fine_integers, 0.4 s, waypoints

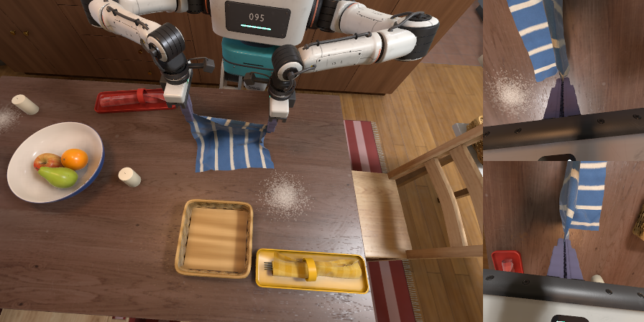R 457 -155 165, 1 0 -100, 99 13 1, 2. L 421 108 130, 0 0 -100, -99 -14 0, 3. Base. Camera 854 82 754, -42 -7 -90, -19 98 2
45716,-15520,16455,20650,23602,97,180,42067,10814,12975,23660,-20633,64,271,0,0,0

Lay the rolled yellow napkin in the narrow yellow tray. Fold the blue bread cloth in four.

43924,-15792,13883,20652,23618,70,0,40280,10526,10421,23648,-20639,56,585,-6,0,-1
